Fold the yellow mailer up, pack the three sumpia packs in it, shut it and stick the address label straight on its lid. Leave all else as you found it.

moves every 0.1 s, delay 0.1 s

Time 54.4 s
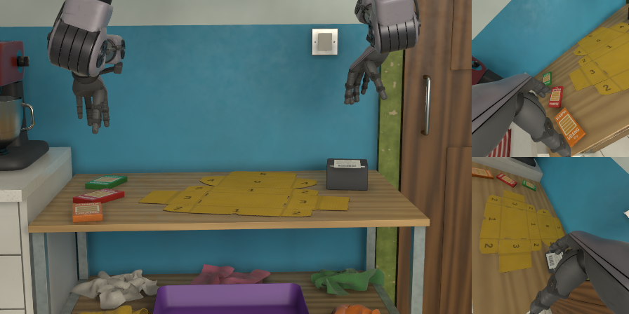C511 R586556725511599487438517576096t515488623i526605624m505606625r484606622l460602603e582510637 L415568692500600500503500400096t515512623i526395624m505394625r484394622l460398603e426516587

L514506564493513503500
L519500557493514502500
L525493554495516501500
L530487552496517500500
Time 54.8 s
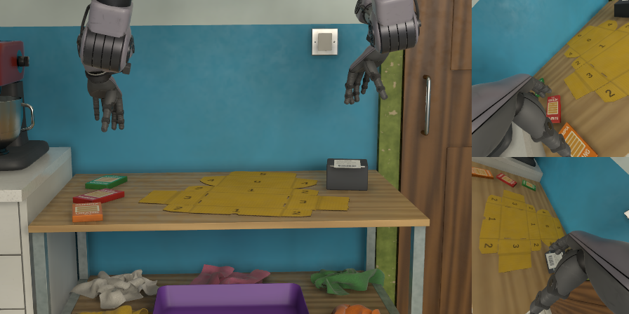C511 R585556725511599487438517576096t515488623i526605624m505606625r484606622l460602603e582510636 L420571715496599490485490402096t515512623i526395624m505394625r484394622l460398603e436516618

L533481548496518500500
L535476544497518500500
L537473541498519500500
L535473537498518500500
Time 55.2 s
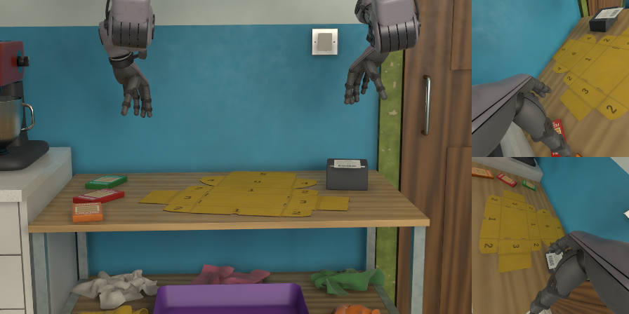C511 R585556725511599487438517576096t515488623i526605624m505606625r484606622l460602603e582510636 L434564735492599486459484410096t515512623i526395624m505394625r484394622l460398603e445505644

L521482522499511500500
hold
L500501498
hold
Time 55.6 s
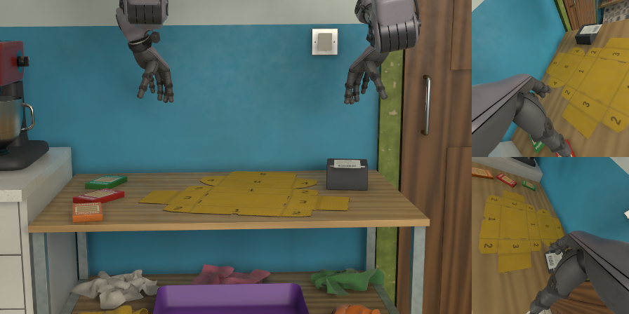C511 R585556725511599487438517576096t515488623i526605624m505606625r484606622l460602603e582510636 L444556745490598486444482419096t515512623i526395624m505394625r484394622l460398603e450495656

hold
Lt517491502i501493497m500497500
Lt548461497i502480490m500484497r499492498l500498499
Lt559431479i503471482m500471491r498479491l499493496
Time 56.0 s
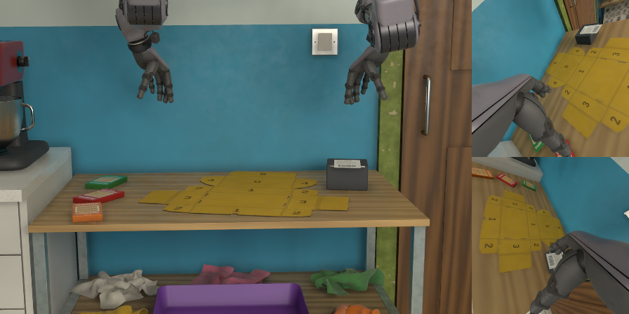C511 R586556725511599487438517576096t515488623i526605624m505606625r484606622l460602603e582510636 L444556745490598486444483419096t519511624i526393624m505393625r484394622l460398603e450495656

Lt538412459i504469476m500462482r497474486l497486489
Lt499420455i502480482m500470481r497473481l497485487
Lt481450471l497486486
Li500497496r499490491
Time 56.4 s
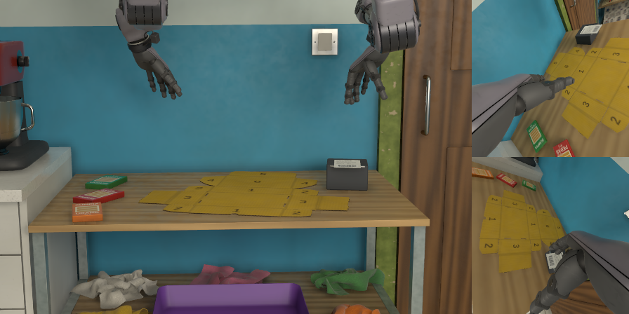C511 R586556725511599487438517576096t515488623i526605624m505606625r484606622l460602603e582510636 L444556745490598486445483419049t578420587i530360601m505353609r481366608l458387595e450496656

Lt487492497m500498497r500496495
Lt493496498
Rt517509502i501507497m500503500r500501500
Rt548539497i502520490m500516497r499508497l500502499 Lr500499499
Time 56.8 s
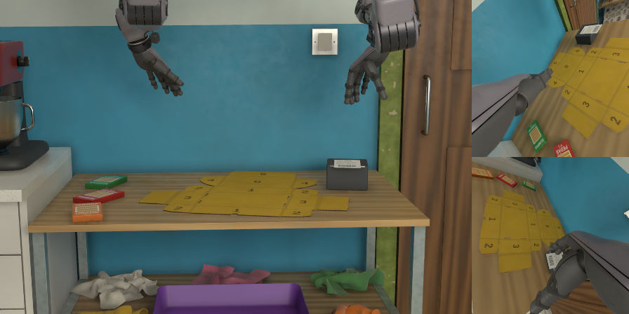C511 R586556725511599487438517576096t515488623i526605624m505606625r484606622l460602603e582510636 L444556745490598486445483419028t557397575i530360601m505347603r480356598l456381589e450496656

Rt559569479i503529482m500529491r498521491l499507496
Rt538588459i504531476m500537482r497526486l497514489
Rt499580455i502520482m500530481r497527482l497515487
Rt481550471m500515488r498517486l497514486
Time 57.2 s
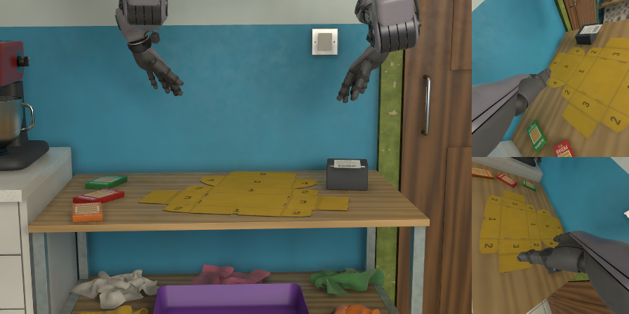C511 R586556725511599487438517576068t579551605i529633608m505636617r482626614l459608599e582510636 L444556745490598486445483419028t555396574i530360601m505347602r480355597l456380589e450496656

Ri500503496m500507493r499510490
Rt487508497
Rt493504498
R500503500r500501499 L500502500
